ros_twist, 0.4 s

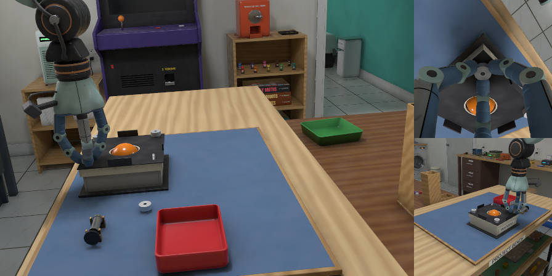R 392 -29 85, 0 0 -100, -31 95 0, 16, tips 0 -16 146, 14 8 147, -14 8 146. Base. Camera 583 -799 388, 4 94 -35, 100 -7 -6

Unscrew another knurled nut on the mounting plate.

twist: {linear: {x: -0.001, y: -0.001, z: 0.001}, angular: {x: 0.00, y: 0.00, z: 1.92}}
gripper: {position: 0.001}
thumb: {thumb_x: 0.000, thumb_y: 0.000, thumb_z: 0.000}
index: {index_x: 0.000, index_y: 0.000, index_z: 0.000}
middle: {middle_x: 0.000, middle_y: 0.000, middle_z: 0.000}
cmd_vel: {linear: {x: 0.000, y: 0.000}, angular: {z: 0.000}}
